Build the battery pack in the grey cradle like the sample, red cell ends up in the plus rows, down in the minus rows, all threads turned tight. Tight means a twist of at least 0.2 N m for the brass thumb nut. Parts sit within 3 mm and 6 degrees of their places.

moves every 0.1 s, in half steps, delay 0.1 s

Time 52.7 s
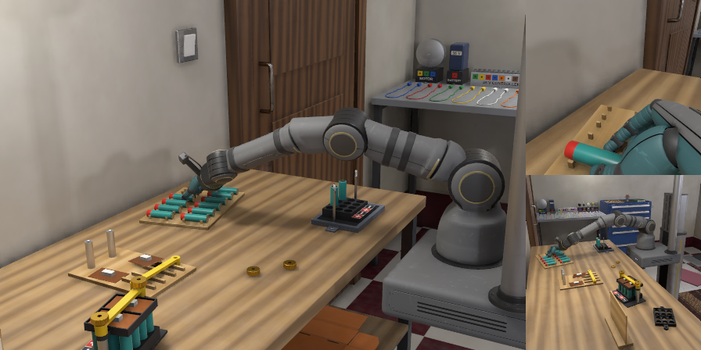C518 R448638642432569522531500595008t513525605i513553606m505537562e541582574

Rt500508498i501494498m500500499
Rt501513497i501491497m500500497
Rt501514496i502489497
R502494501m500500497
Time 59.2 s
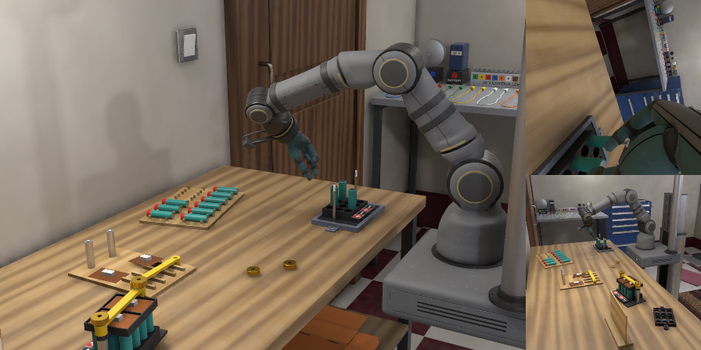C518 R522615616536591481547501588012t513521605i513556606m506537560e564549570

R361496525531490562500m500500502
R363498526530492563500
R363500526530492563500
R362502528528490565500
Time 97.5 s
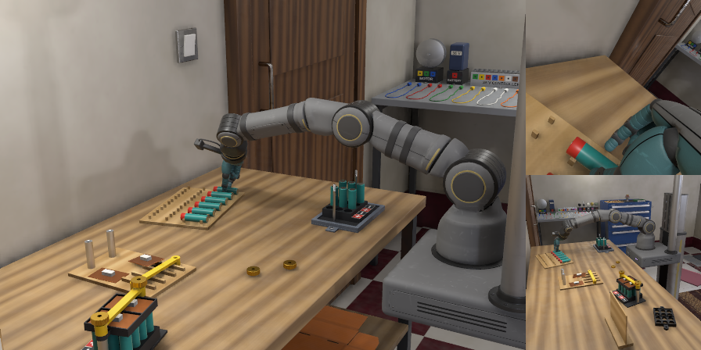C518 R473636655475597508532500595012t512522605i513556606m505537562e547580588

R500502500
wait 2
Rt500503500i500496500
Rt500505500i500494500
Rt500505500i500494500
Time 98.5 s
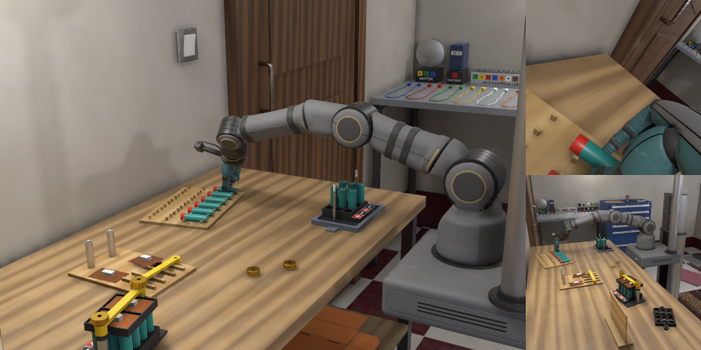C518 R473637655475596509532500595009t512522605i513550606m505537562e547581588

Rt501516496i502490496m500500497
R501496498t501514497
R504478495498498499500i502489496m500500497
R508458485498494496500t501512497m500500497
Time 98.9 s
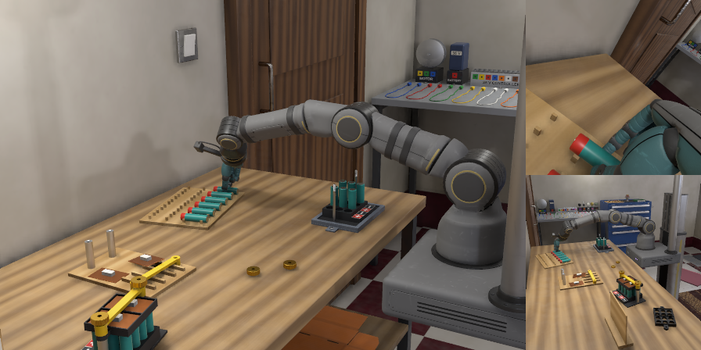C518 R473637655475596509532500595006t513524605i513550606m505537560e547581588

R522444453498480487500
R540444415494466479500
R555456383496456478500m500500497
R562472368496452480500
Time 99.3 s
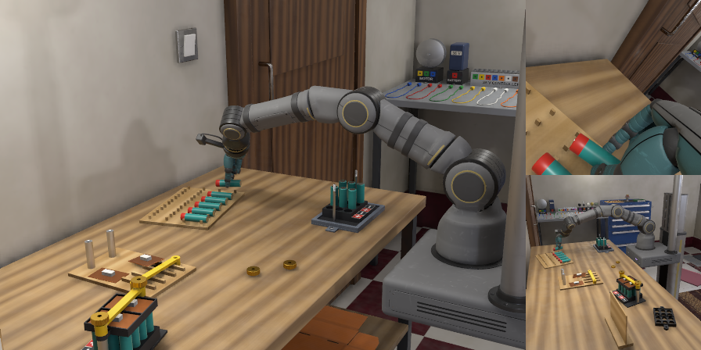C518 R475631650479598506525499597006t513525605i513550606m505537557e551570584

R567490362498448490500e591390442
R567504362499448502500m500500498
R566524369497450513500
R560540383496454520500
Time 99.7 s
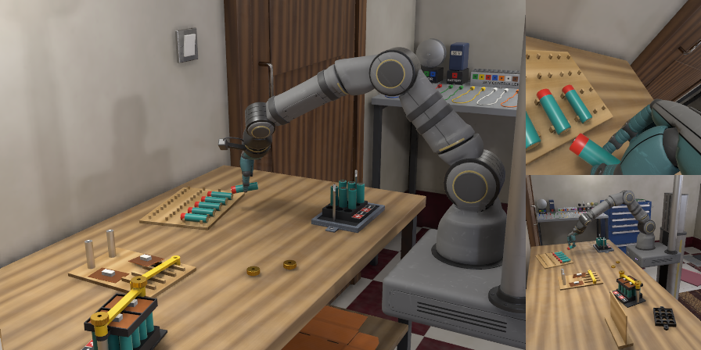C518 R488627625487599500492499600006t513525605i513550606m505537555e566549573

R547552410494466519500m500501499
R533552441494476513500
R516548469495488506500
R508540488
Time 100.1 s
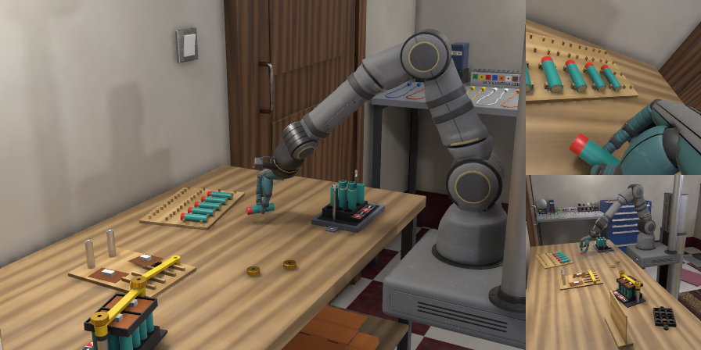C518 R496634607477597494470499595007t513525605i513550606m505538553e577542566

R503526497
hold
hold
hold
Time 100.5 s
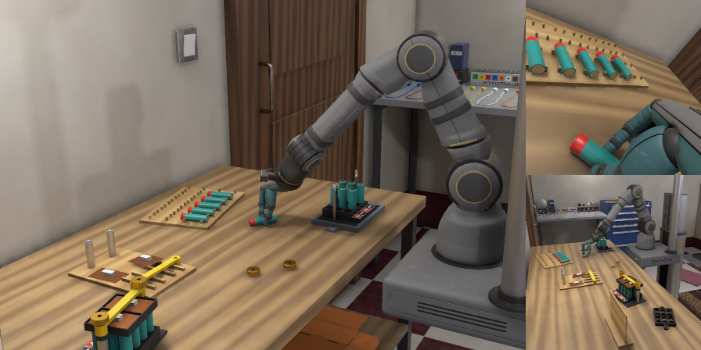C518 R497640605476597492467500595007t513525605i513550606m505538553e575543566

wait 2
Rt501506498i501494498
Rt500501500i500499500
Rt500499500i500501500
Rt500498500i500502500
R499500502501500496500t500498500i500502500
R497498500505500488500t500497500i500503500
R494496500508500478500t500493500i499509500m500499503
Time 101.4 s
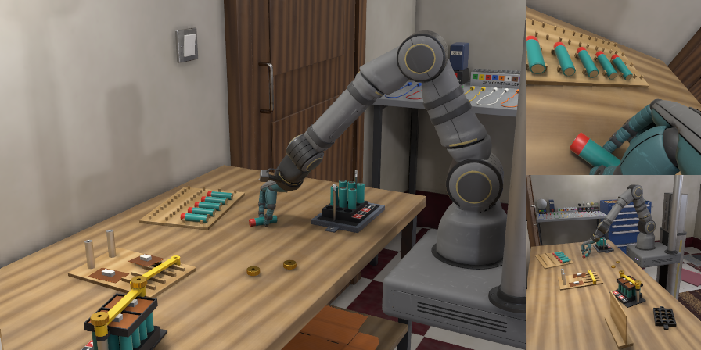C518 R497640605477597492468500595010t512522605i513553606m505538553e575543566

R496496499511500470500i499509500
R496496499512500465500t500496499m500498506
R494496498510500464500i500503499m500499506
R494496498512500462500m500500505
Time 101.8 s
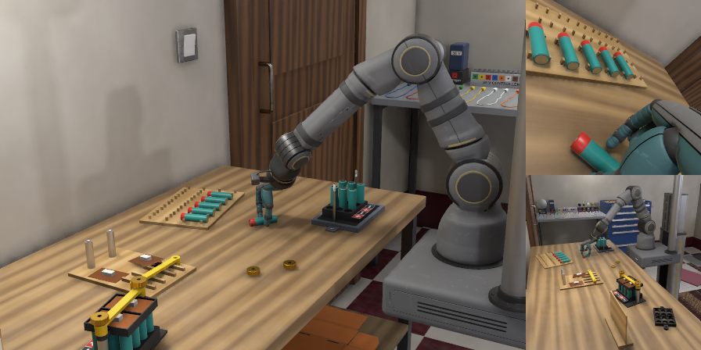C518 R497639605492600498468500595020t512516605i512561606m505537556e572545567

R494498498512500462500m500501504
R493498496513500464500
R491498495513500464500
R488500495513500464500
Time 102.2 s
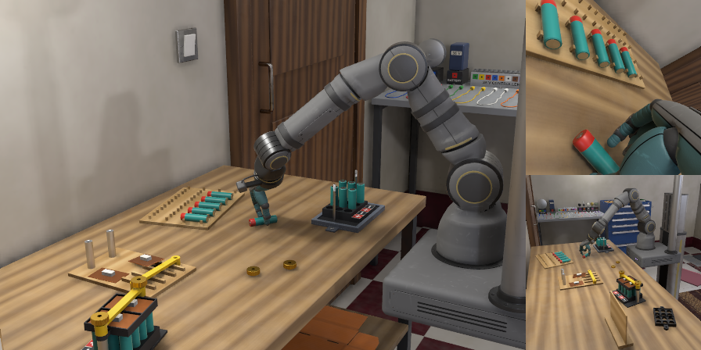C518 R497639605512599504468500595020t512516604i513562605m505536562e565548568

R484502497512500462500
R480504496513498464500
R480506496513498464500
R478506494513498464500
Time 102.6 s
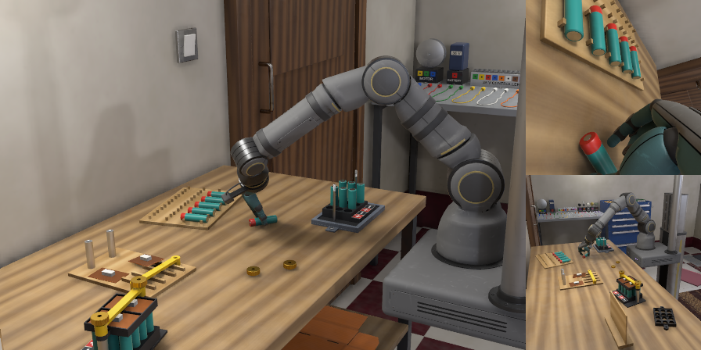C518 R495639604536592512467500595020t512516604i513562605m505537562e557555567

R478506494513498464500
R478506494513500464500
R481506494512498465500
R486506495510500474500
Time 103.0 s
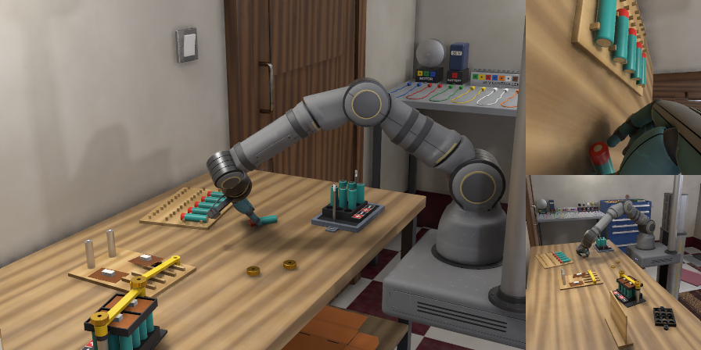C518 R491639603555581520466500594020t512516604i513562605m505537562e547566566

R490504496506498481500
R494502500504500490500
hold
R500500503501500498500
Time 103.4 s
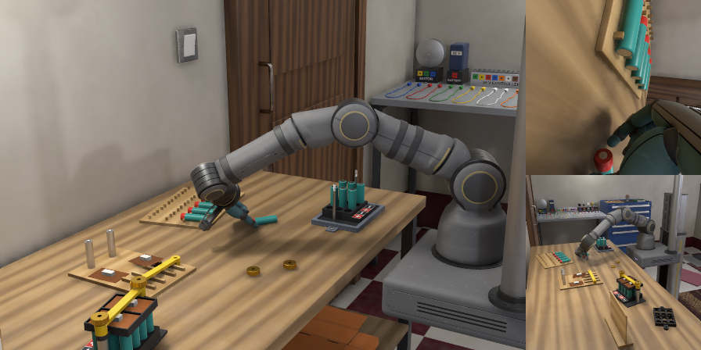C518 R489640603566572523466500594020t512516604i513562605m505537562e542575564

R502498501
hold
Rt500502500i500498500
Rt500504500i500496500
hold
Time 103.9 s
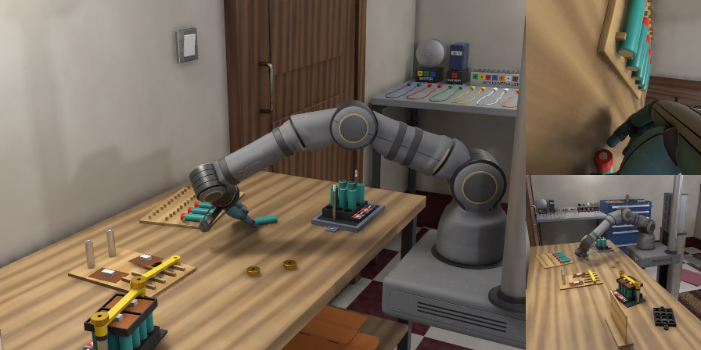C518 R489640603566571524466500594019t512517604i513561605m505537562e542575564

Rt500503500i500496500
Rt500503500i500496500
Ri500496500
Rt500503500i500496500
Ri500496500
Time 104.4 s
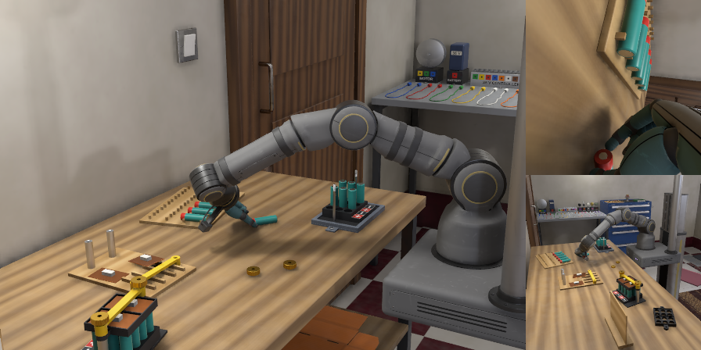C518 R489640603566571524466500594012t513521604i513556605m506537562e542575564

Rt500503500i500496500
Ri500496500
Rt500503500i500495500
Rt500501500i500498499
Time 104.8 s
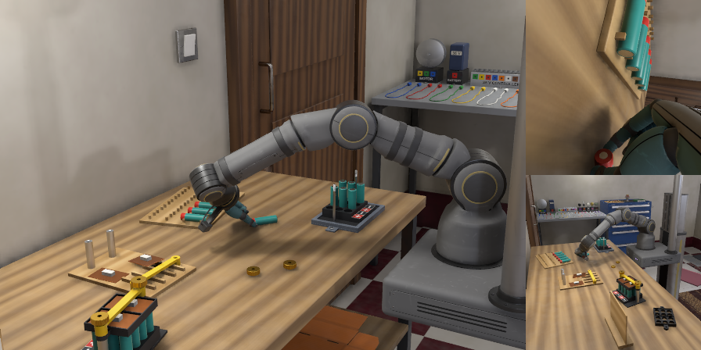C518 R489640603566571524466500594008t513524604i513552605m506537562e542575564

Rt500505499i501494498m500500498
Rt501510497i502491496m500500497
R502498501499500502500
R502492501496500510500t501511497i501491497m500500497
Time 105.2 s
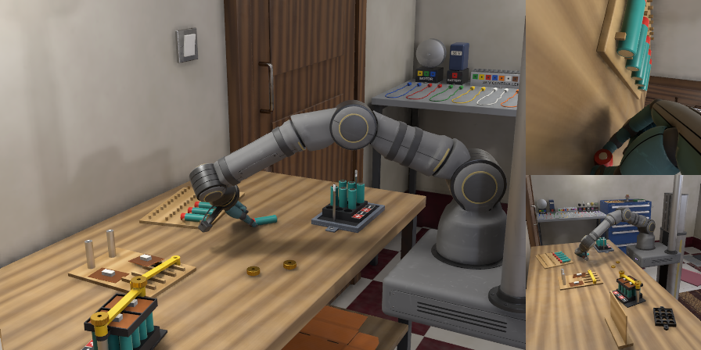C518 R489640603566571524466500594007t513524604i513551605m506537561e542575564

R503484503493500523500m500500497
R505472504486500541500t501510498
R507466504481500552500m500500497
R510462504477500560500
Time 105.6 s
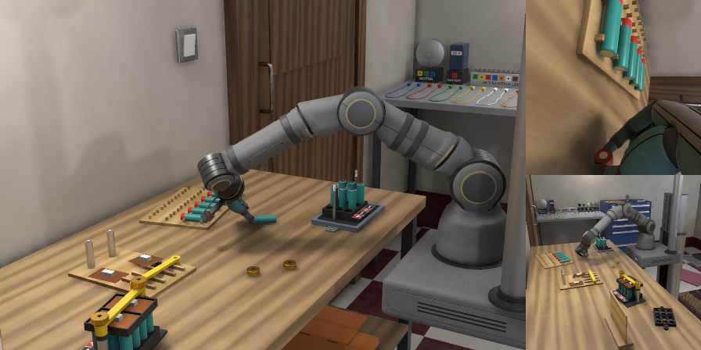C518 R489638603554582520466500594006t513525604i513551605m506537557e545569565

R513464503477500562500
R513466503476500564500i502490497m500500498
R512468505476500564500
R510472506476500564500
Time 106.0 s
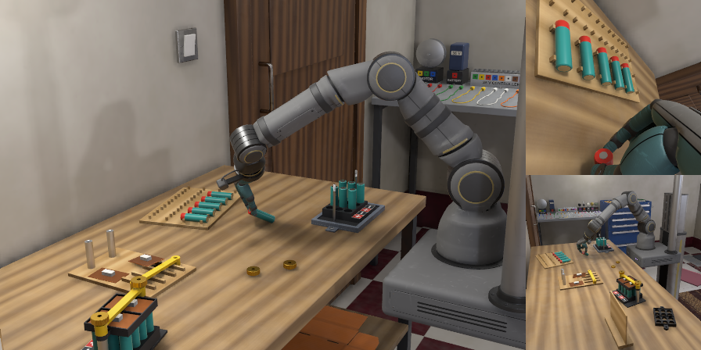C518 R490632603520598507466500594006t513525604i513551605m506537555e560552567

R510476506476500564500m500501498
R510474506477500565500
R512466505477500562500
R522446506479494551500
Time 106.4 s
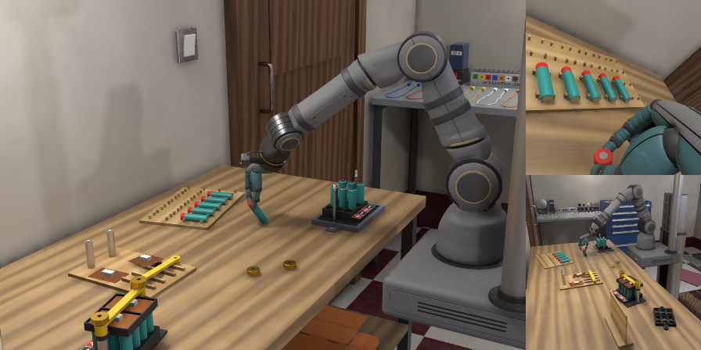C518 R490628603481598494466499594007t513525604i514551605m506538553e575543566

R534424506484488536500
R549406511495480514500
R559398515503474497500
R573398516509464484500
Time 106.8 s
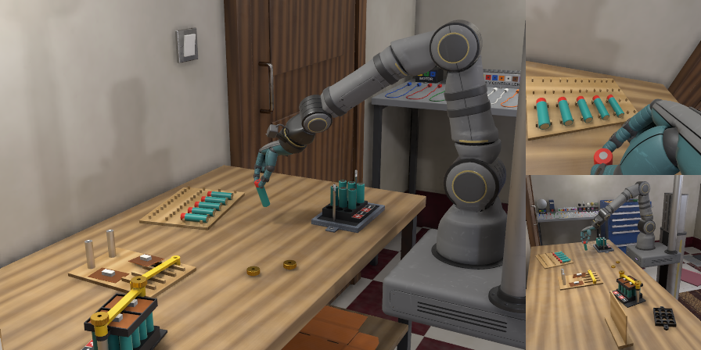C518 R495617604463591484461500592007t513525604i514551605m506538553e589538562

R593404518511454478500
R615422521511446481500
R633452524506438487500
R638484528496436499500
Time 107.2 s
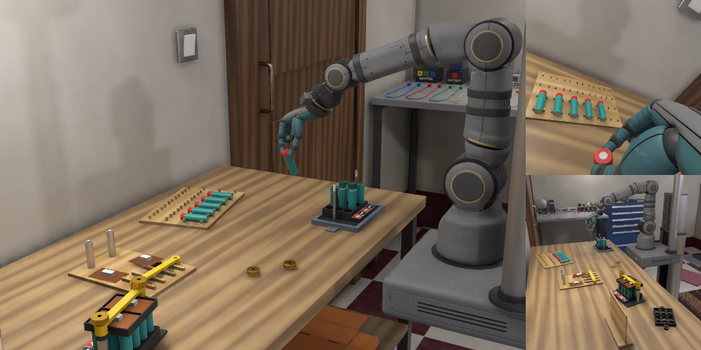C518 R514599608478596483437499577007t513525604i514551605m506538553e604537555

R632506528481438510500
R619520528467444519500
R605530526458450524500
R591532524452458524500
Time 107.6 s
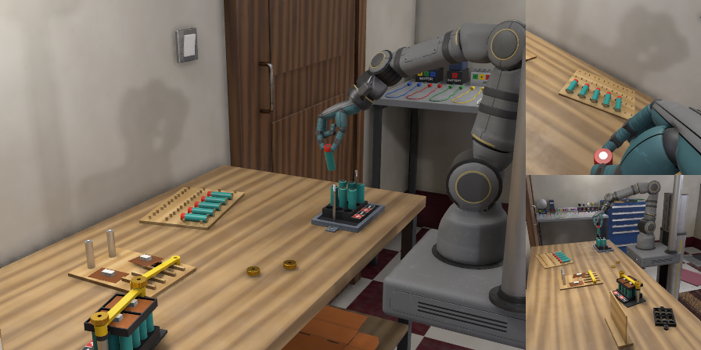C518 R534599611481593468416501554007t513525604i514551605m506538553e616538556

R581528523449462522500
R564526521456470517500
R544532517468480512500e364520564
R525534508482488505500
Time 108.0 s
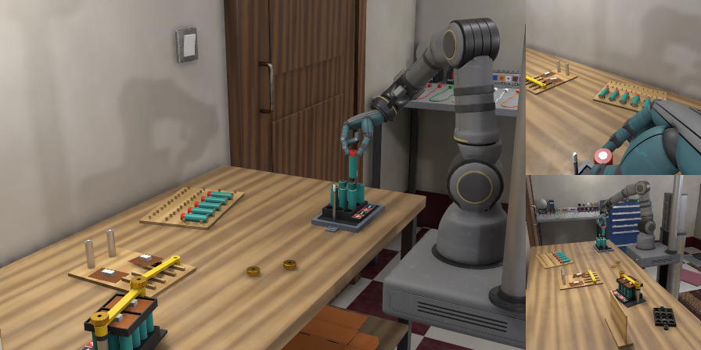C518 R550604614479575437405500531007t513525604i514551605m506538553e597538566

R511524502
hold
hold
Rt502510497i501491497
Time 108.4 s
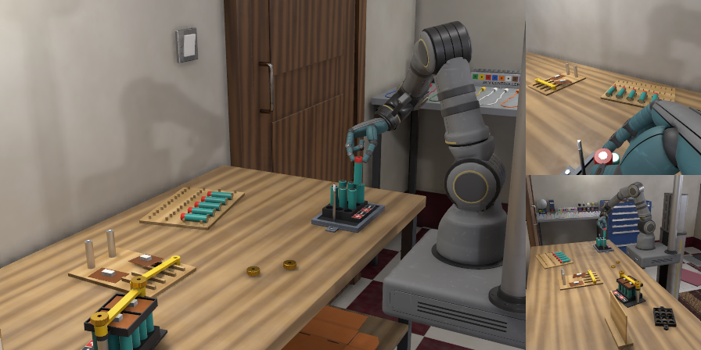C518 R552607615480571432404500528007t513525604i514551605m506538553e587540572

hold
hold
hold
R497500500
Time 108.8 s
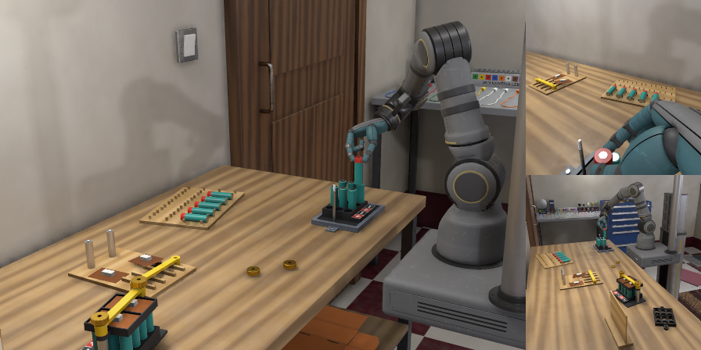C518 R552607615481571432404500527007t513525604i513551605m506538553e587540572

hold
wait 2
R497502503499500502500
R495508506500500503500
R496522507
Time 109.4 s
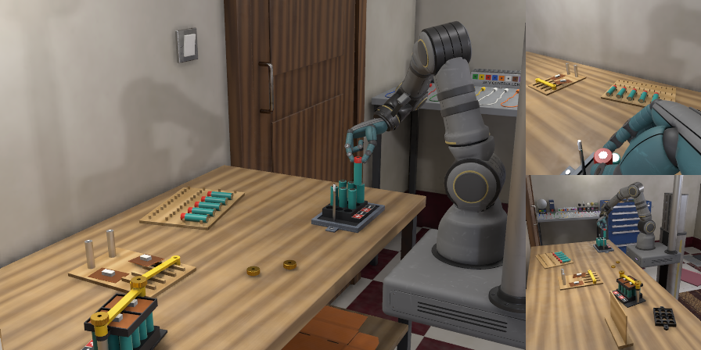C518 R552608615481571432404500527007t513525604i513551605m506538553e586540572

R499534504
R502540501
R500538500
R499534502
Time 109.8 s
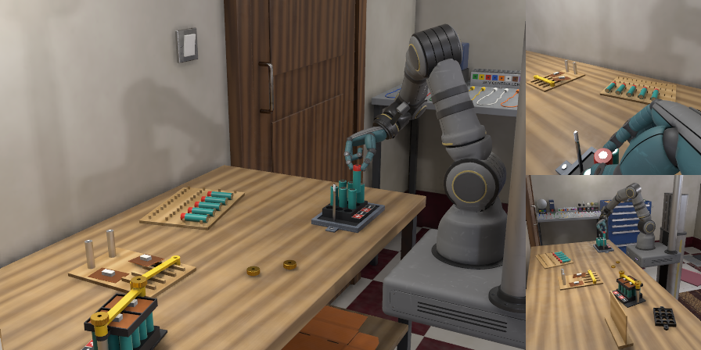C518 R551613615480571432404499527007t513525604i513551605m506538553e583542575

R499532502
R500526500
R500522500
R500518500
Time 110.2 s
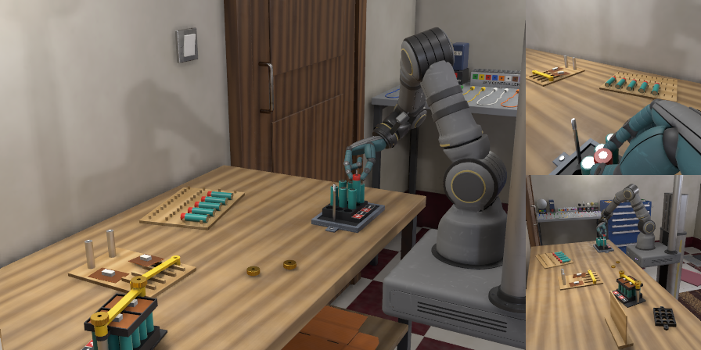C518 R551619615480571432404499527007t513525604i513551605m506538553e580544578

R499520502
R499520502
R500518500
R500518500
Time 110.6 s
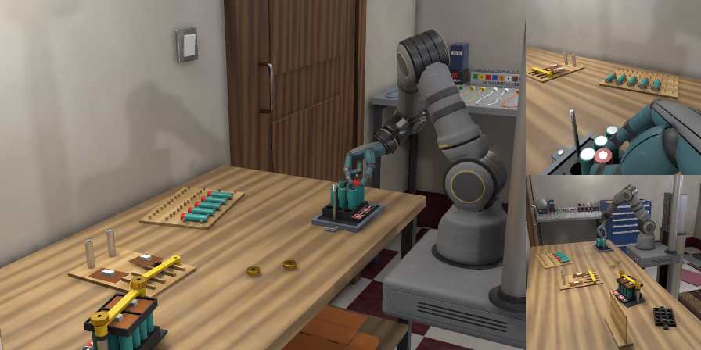C518 R551622615480571432404499527007t514525604i513551605m506538553e578545580

R500518500
hold
hold
hold
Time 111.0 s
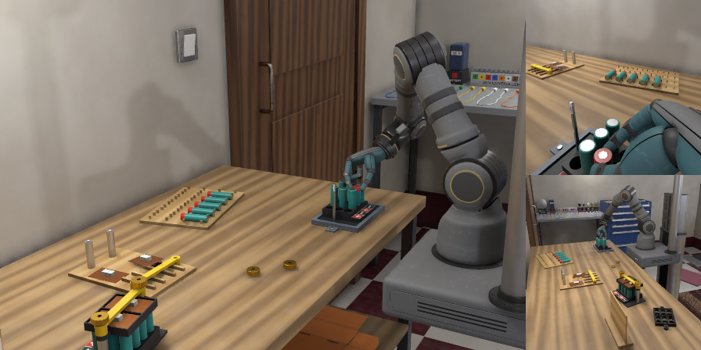C518 R551625615480571432404499527007t514525604i513551605m506538553e577546581

hold
Rt500505499i500495499
Rt499500500i500499500
Rt500499500i500501500
R500498503t500498500i500501500
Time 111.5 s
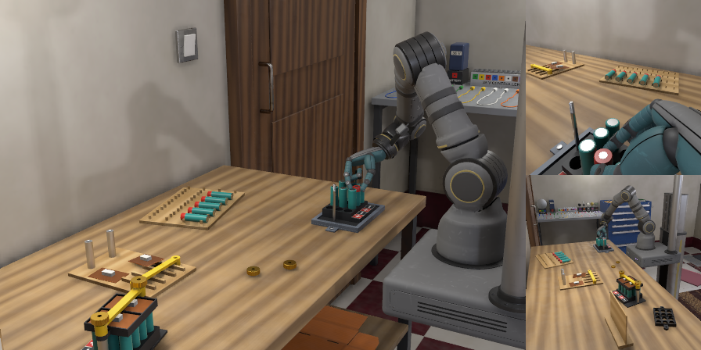C518 R551625615480571432404499527008t513524604i513552605m506538553e577546581

R501482508t500498500i500502500
R497466516504504498500
R477458520514516493500
R455462521526528488500i500502500m500500503
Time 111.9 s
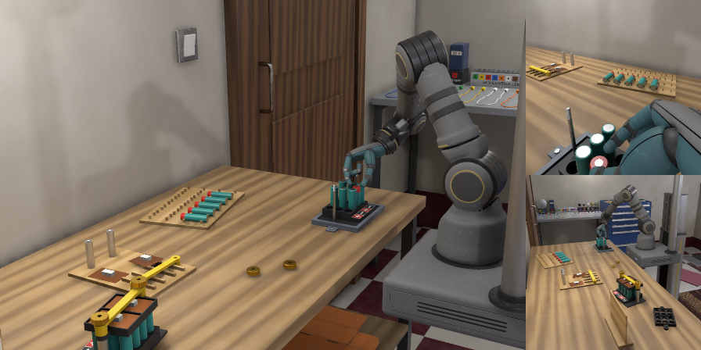C518 R551623616480571433404499528011t513522604i513554605m506538553e578546580

R432468523536540483500i500502500m500500505
R421470524538548480500i500502500
R414474526538552478500m500499506
R408478529534554476500m499500503
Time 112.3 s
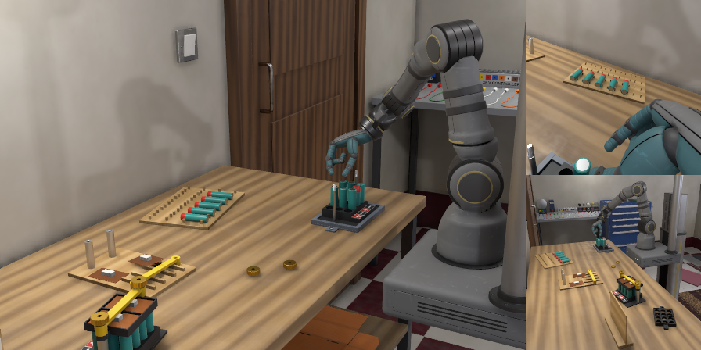C518 R539617621475585455414501550012t513522604i513556606m506538557e590539568

R402484533531558477500
R395488535526562480500m500500502
R388492537520564483500
R384496539512566489500
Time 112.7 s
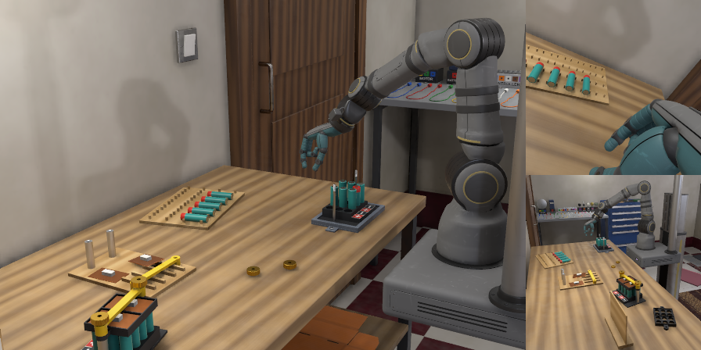C518 R525615627476594476433502574012t513522604i513556606m505538560e598537564

R381500539507566495500e367528476
R382502540503568503500m500499501
R385506540499568510500
R388512540498568517500
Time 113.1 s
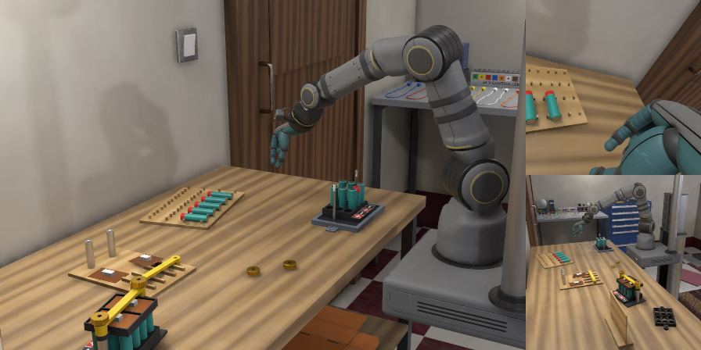C518 R502614635473596492471500596012t513522604i513556606m506537562e578541561

R391528540500566521500
R393542537500564524500
R403558535503560524500
R414568531503552524500
